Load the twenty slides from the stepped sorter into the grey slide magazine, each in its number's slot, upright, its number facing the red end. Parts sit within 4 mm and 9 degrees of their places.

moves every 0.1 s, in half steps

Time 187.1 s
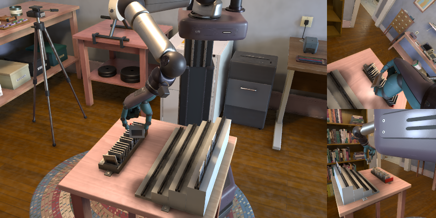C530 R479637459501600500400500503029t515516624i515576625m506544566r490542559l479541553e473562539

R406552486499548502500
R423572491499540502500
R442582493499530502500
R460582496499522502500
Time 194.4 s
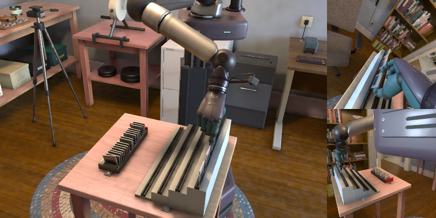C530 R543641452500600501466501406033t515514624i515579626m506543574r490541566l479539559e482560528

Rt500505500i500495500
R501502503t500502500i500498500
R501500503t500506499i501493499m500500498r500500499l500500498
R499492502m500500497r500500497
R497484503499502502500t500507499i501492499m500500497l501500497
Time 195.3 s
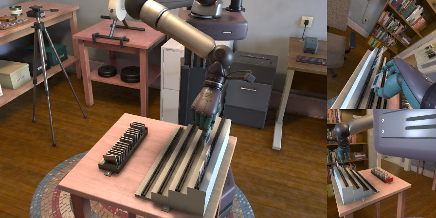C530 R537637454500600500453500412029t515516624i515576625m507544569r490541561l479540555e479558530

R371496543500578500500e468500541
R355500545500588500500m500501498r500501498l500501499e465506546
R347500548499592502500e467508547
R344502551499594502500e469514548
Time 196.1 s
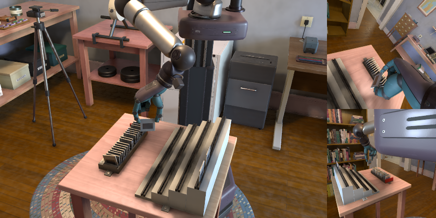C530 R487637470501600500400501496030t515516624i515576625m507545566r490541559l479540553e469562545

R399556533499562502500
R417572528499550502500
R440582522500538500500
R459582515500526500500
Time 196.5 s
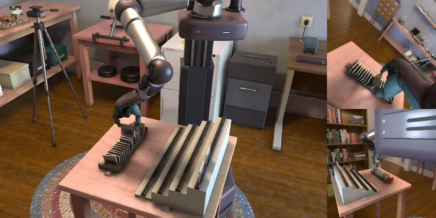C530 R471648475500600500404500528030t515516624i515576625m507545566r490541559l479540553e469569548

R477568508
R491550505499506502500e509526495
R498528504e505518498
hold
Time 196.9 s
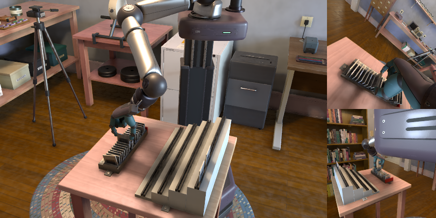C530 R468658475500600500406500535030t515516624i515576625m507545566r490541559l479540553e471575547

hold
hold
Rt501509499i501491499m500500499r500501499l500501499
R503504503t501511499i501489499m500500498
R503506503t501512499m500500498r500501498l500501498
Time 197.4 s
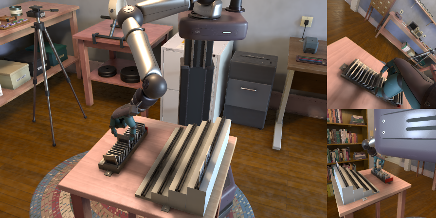C530 R468658476500600500406500535029t515516624i515576626m507545565r490542558l478541553e471575547

R503510503i501489498m500500498
R501512503
R502514501i501488498
R502514501r499501499
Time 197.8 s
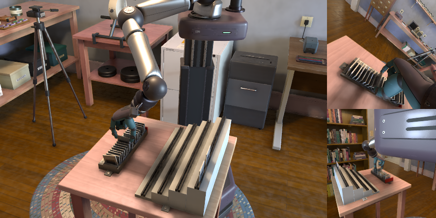C530 R468660476500600500406500534029t515516624i515576625m507545563r490542557l478541551e471576547

R502514501
R501514503
R501516503
R501516503
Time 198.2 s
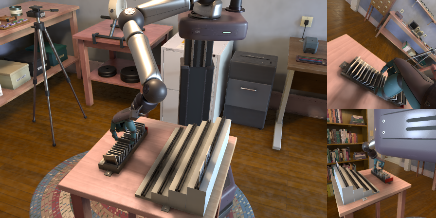C530 R468663476500600500406500534029t515516624i515576625m507545563r490543556l478541551e471577547

R502516501
R502514501
R502510501
hold
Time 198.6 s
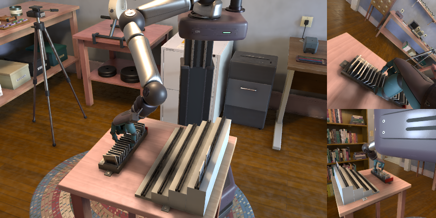C530 R468665476500600500406500534029t515516624i515576625m507545563r490543556l478541551e472578546

hold
Rt500510499i501490499
R502498501t500504500i500496500
R502488501t500499500i500501500
R507472499500496500500t500497500i500503500
R525448487500484500500t500496500i500504500
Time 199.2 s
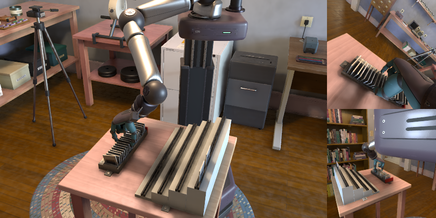C530 R469663475500600500406500534032t515515625i515578626m507545563r490543556l478541551e472577546

R550426474500468500500e492456492
R580408454500448500500t500499500m500499503r500498502l500499502e496442483
R606400439500432500500m500500506r500497504l501497503e503436473
R627400426500418500500t500501500m500500506r500498507l501498505e512430462
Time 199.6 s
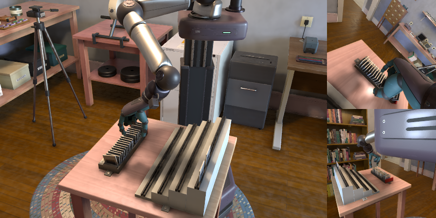C530 R480648468500600500400500508035t515512625i515580626m507544566r490541558l478540553e471568544

R638406420500410500500m500500506l501499503e522436453
R644424416500406500500m500499505r500500504e527444453
R647442415500404500500l500500502e531458452
R644468418500408500500m500500502r500500502e536472450
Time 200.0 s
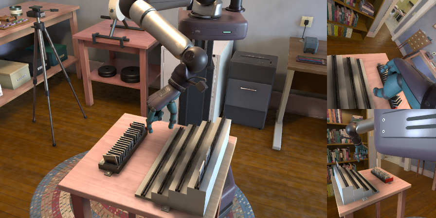C530 R504634454500600500411500455034t515513625i515580626m507543573r490540564l478539556e475559536

R635486423500412500500r500500502e537482453
R621498430498422499500l501500502e534496460
R605500438498430499500m500500501e533496464
R585502449498442499500e527502472
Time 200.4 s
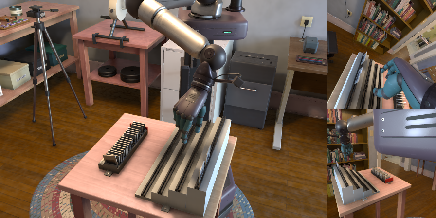C530 R526632441500600501443500418034t515513625i515580626m507544574r490540566l479539559e482557528

R567502461498454499500
R547504472499468497500
R531508483499480497500
R517512492
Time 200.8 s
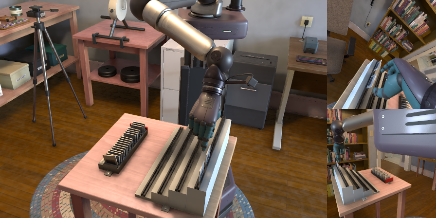C530 R536632435500600500463500407034t515513625i515580626m507543574r490540566l479539559e485557524

R505512498500496500500
hold
hold
hold
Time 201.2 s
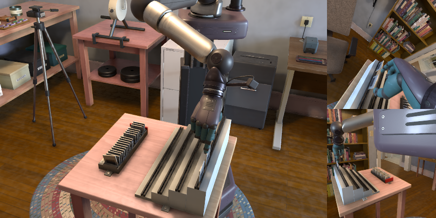C530 R537634434500600500465500406034t515513625i515580626m507543574r490540566l479539559e486558524

hold
R501502503
R501506503
R501516503
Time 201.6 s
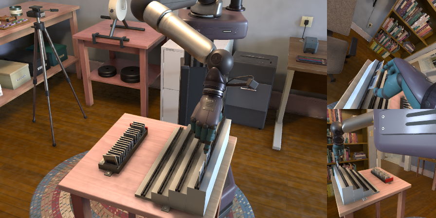C530 R537634434500600500465500406034t515513625i515580626m507543574r490540566l479539559e486558524

R501526503
R499536502
R499536502
R499530502
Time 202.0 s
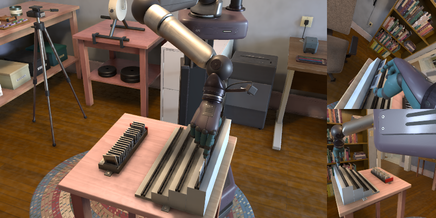C530 R537639434500600501465500406034t515513625i515580626m507543574r490540566l479539559e487560523

R501518503t500505500i500494500
hold
Rt500505500
R499500502t500502499
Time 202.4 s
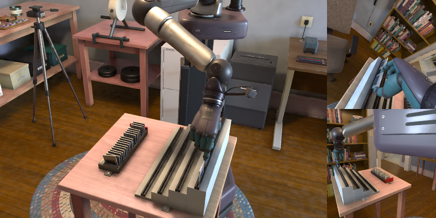C530 R537641434500600500465500406030t515516625i515577626m507543574r490540566l479539559e487561523

R499494502t500506499i501492499m500500498r500500498l500500499
R499486502m500500497r500500497l500500497
R492474509500504500500t500507500i501492499m500500497l501500497e491486507
R479466524500514500500t500508499m500500497r500500497e483486514
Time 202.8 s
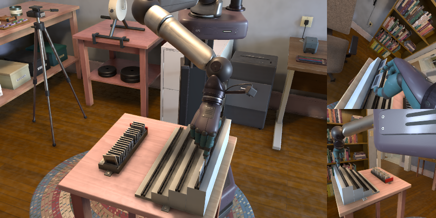C530 R537639434500600500465500406029t515516624i515576626m507543572r490540563l479539557e487560523

R460468544500528500500m500500497r500500497l501501498
R441476566500544500500m500500497l500501498
R421488584500560500500
R405494601500572500500t501507499m500500497r500501498l500501498e454498552
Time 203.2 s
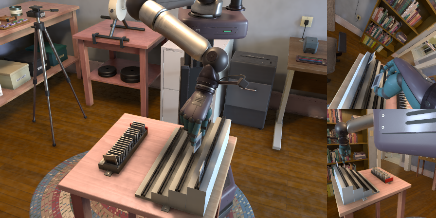C530 R528634444500600500444500417029t515516624i515576626m507544568r490540561l479540554e481558529

R394498611500580500500e454504557
R388500620500584500500e454508563
R387502623502586501500m500501499r500501499e454506567
R387502623502586501500e458506569
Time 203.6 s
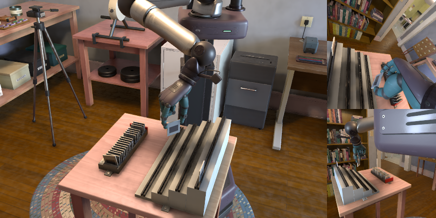C530 R509634464501600499412500453029t515516624i515576626m507544566r490541559l479541553e472559540

R391504619502582501500e461512572
R397504610502578501500e462506573
R407516602502572501500e470488561
R415534592502566501500
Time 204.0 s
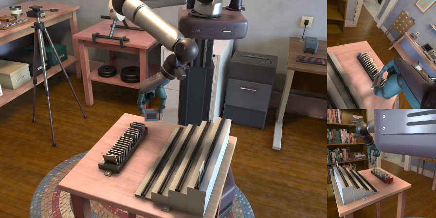C530 R491635483501600499400501498030t515516624i515576626m507545565r490542559l479541553e465560553

R428554578502556501500
R440574566502546501500
R454584552502536501500
R468588539502526501500e501550518
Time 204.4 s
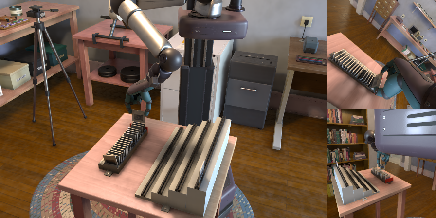C530 R479646495500600500404500528030t515516624i515576626m507545565r490542559l479541553e463564560

R481578524500516500500
R493562512
R498540506
hold
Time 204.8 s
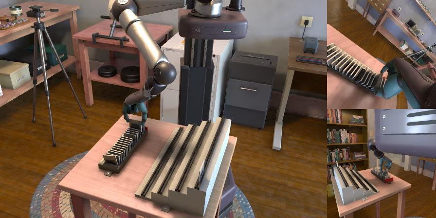C530 R476657498501600500406501535030t515516624i515576626m507545565r490542559l479541553e464571561

hold
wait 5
R504502502
hold
hold
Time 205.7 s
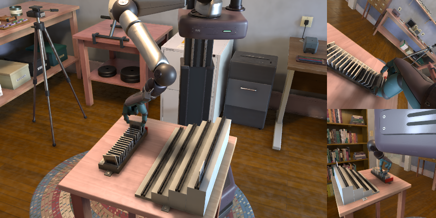C530 R477658498501600500406501535030t515516624i515576626m507545565r490542559l479541553e464571560

hold
Rt500509499i501491498
R499502502t500511499i501489498m500500499r500501498l500501499
R499504502t500512499i501488498m500500498
R499508502l500501499
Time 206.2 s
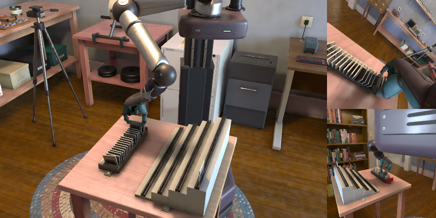C530 R477658498501600500406501535029t515516624i515575625m507545565r490543557l478541552e464571560

R500512500l500500499
R502514501t501512498r500501499
R502516501m500501499
R501516503
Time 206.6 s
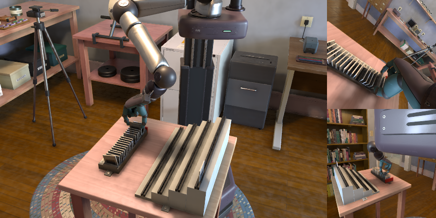C530 R477660498501600500406501535029t515516624i515576625m507545563r490543556l478542551e464572560

R499516502
R501514503
R502514501
R502514501
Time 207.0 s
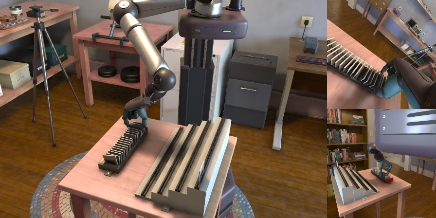C530 R476663498501600500406500534029t515516624i515576625m507545563r490543556l478541551e465573560

R501516503
R501512503
hold
hold
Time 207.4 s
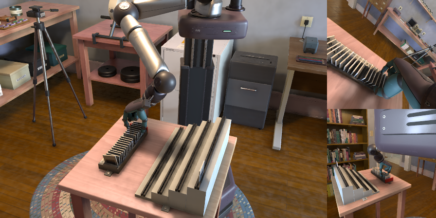C530 R476665498501600500406500534029t515516624i515576625m507545563r490543556l478541551e465574559

hold
Rt500507499i501492499
R501498503t500502500i500498500
R501488503t500499500i500502500
R502476501t500497500i500504500e496488505
R508456492499496502500t500497500e496480500
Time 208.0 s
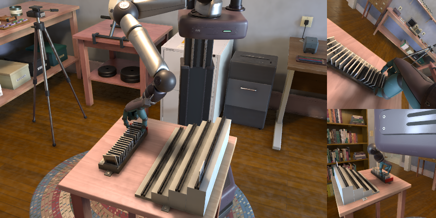C530 R476663498500600500406500535033t515514624i515578625m507545563r490543556l478541551e465573560

R516436478500488500500e494464493
R529418458500476500500t500499500i500501500m500499505r500500503l500499503e499452476
R542406437500464500500m500499506r500498506e502438464
R559402417500452500500t500501500m500500506r500499503l501498506e511434448
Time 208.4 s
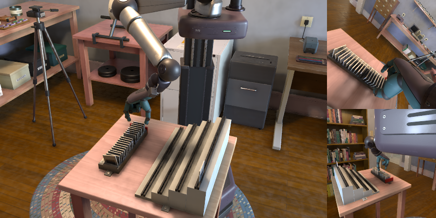C530 R480650491500600500403500523035t515512624i515580625m507544567r490543559l478541553e465567557

R571402400500442500500m500500506r500498505e520434439
R580410384500436500500m500499505r500498503l500500503e531438428
R586422376500430500500m500499504r500498503l500500502e537444424
R590442371500428500500r500500502l500500502e543460425
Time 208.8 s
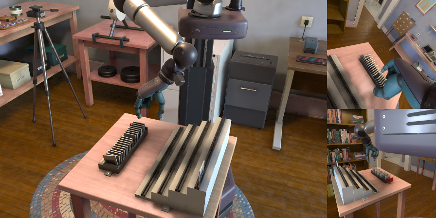C530 R493634472500600501401500487034t515513624i515580625m507544573r490540564l478540558e469556545

R591462369498426499500r500500502e545474430
R590480371498426499500e549484432
R587492372497428501500e549496436
R582498378497430501500e549504441
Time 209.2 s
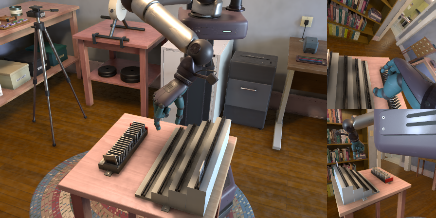C530 R509629449500600501416501446034t515513624i515580625m507544574r490540566l478539559e477553533

R577502385498434499500e547508446
R571502395498440499500e546508452
R562502405498446499500e544512458
R555502417498454499500
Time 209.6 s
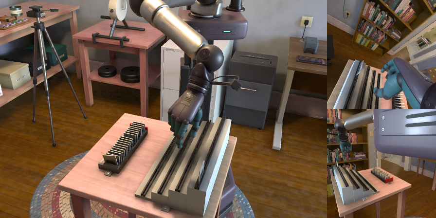C530 R522629430499600501442501419034t515513624i515580625m507544574r490540566l478539559e486554524

R547502431498460499500
R537504444498468499500
R529508458498476499500
R519516471498484499500
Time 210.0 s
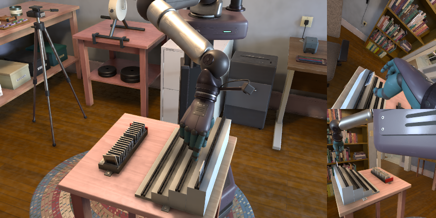C530 R529629419499600501460501408034t515513624i515580625m507544574r490540566l478539559e492556518

R512522483498490499500
R505526493498494499500
R501524498
hold
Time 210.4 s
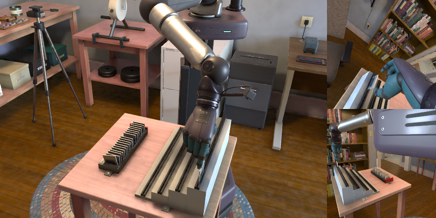C530 R530633416500600500465500406034t515513624i515580625m507544574r490540566l478539559e494558517

hold
R501502503
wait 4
R499500502
hold
hold
R498510504
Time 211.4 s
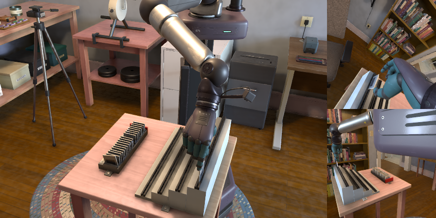C530 R530634416500600500465500406034t515513624i515580625m507544574r490540566l478539559e494559517

R498520504
R498532504
R499536502500498500500
R499534502e504522500
